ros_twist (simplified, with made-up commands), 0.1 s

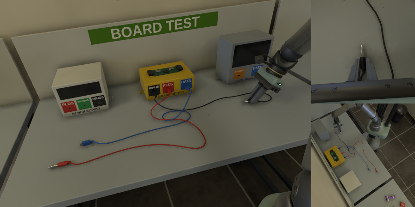R 309 -423 877, 34 37 -87, 73 -69 0, 12. Base. Camera 117 344 1377, 57 -60 -57, -76 -65 -8

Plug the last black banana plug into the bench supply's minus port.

twist: {linear: {x: 0.073, y: 0.075, z: 0.124}, angular: {x: 0.00, y: 0.00, z: -0.14}}
gripper: {position: 0.000}
cmd_vel: {linear: {x: 0.000, y: 0.000}, angular: {z: 0.00}}
